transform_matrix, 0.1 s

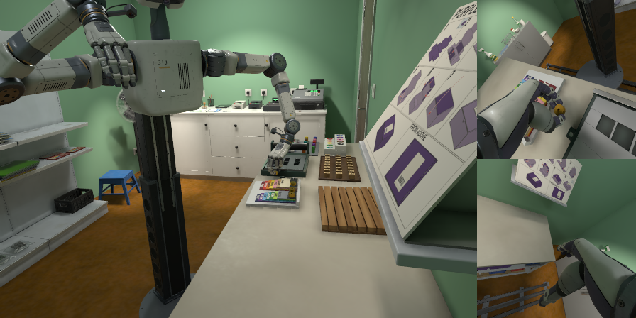R 456 -325 524, 0 0 -100, 100 0 0, 96, tips 15 -12 123, 21 106 124, 4 106 125, -13 107 122, -28 104 102. L 226 435 46, -1 0 -100, -6 100 0, 18, tips 15 -30 124, 24 -63 125, 6 -64 125, -10 -42 57, -22 -42 51. Base. Camera 1233 -605 559, -74 60 -29, 64 77 -5
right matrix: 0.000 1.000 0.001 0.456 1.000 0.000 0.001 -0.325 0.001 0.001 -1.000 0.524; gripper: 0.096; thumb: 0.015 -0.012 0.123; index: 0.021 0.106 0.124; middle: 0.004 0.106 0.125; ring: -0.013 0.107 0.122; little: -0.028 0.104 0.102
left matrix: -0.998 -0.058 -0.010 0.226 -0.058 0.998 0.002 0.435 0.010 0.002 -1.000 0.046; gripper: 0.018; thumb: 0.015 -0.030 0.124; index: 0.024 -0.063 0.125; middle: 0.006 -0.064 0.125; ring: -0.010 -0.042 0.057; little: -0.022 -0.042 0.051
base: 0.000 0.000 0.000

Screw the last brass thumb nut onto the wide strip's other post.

right matrix: 0.000 1.000 0.001 0.456 1.000 0.000 0.001 -0.326 0.001 0.001 -1.000 0.524
left matrix: -0.854 -0.520 -0.001 0.226 -0.520 0.854 -0.002 0.435 0.002 -0.001 -1.000 0.067; gripper: 0.003; thumb: 0.016 -0.043 0.121; index: 0.023 -0.057 0.124; middle: 0.006 -0.057 0.123; ring: -0.011 -0.043 0.056
